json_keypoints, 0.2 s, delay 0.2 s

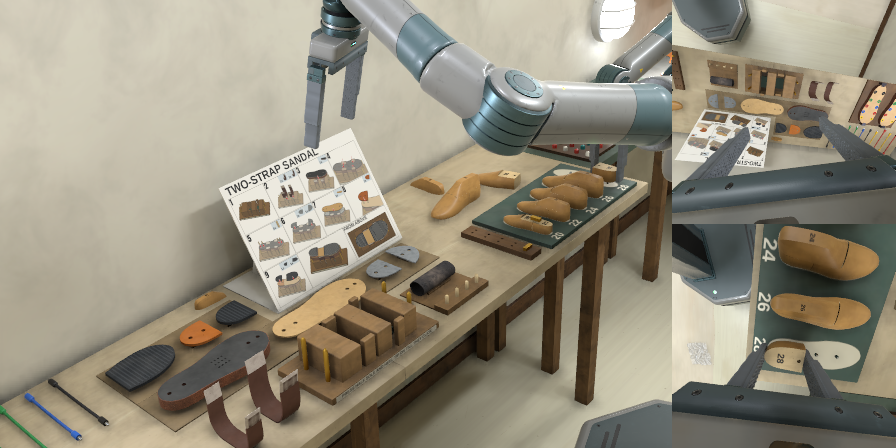R 311 -446 28, 0 0 -100, 96 -30 0, 62. L 623 500 490, 20 0 -98, 0 100 0, 128. Base. Camera -21 1701 1001, 42 -78 -46, -89 -44 -8
{"right": {"points": [310.9, -446.7, 147.8, 272.1, -434.2, 27.7, 350.4, -458.5, 27.9]}, "left": {"points": [599.2, 500.0, 607.5, 623.3, 573.7, 489.8, 623.2, 425.7, 490.1]}, "base": [0.0, 0.0, 0.000]}

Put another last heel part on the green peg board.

{"right": {"points": [311.0, -447.3, 135.0, 276.9, -436.3, 15.0, 345.7, -457.6, 15.1]}, "left": {"points": [599.3, 500.2, 607.4, 623.4, 573.7, 489.6, 623.3, 425.7, 490.1]}}
